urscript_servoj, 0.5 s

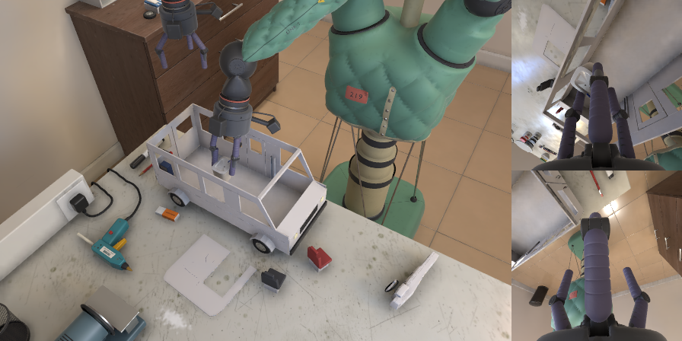R joints 21 14 11 99 -24 52 -7, 470 -401 278, 0 0 -100, 0 -100 0, 102. L joints -32 61 14 63 -40 44 29, 625 -171 168, 30 0 -95, -47 -87 -15, 43. Torso joints 264. Camera 1129 282 874, -54 -40 -74, -56 83 -4
servoj([0.3650, 0.2429, 0.1869, 1.7228, -0.4202, 0.9023, -0.1168]) # right
rq_move(0) # right
servoj([-0.5607, 1.0617, 0.2483, 1.1066, -0.6923, 0.7597, 0.5096]) # left
rq_move(147) # left
set_torso([0.264])

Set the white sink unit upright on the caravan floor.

servoj([0.3658, 0.2428, 0.1878, 1.7241, -0.4206, 0.9004, -0.1165]) # right
servoj([-0.5043, 1.2768, 0.1940, 1.0378, -0.7806, 0.6640, 0.5659]) # left
rq_move(171) # left
set_torso([0.265])
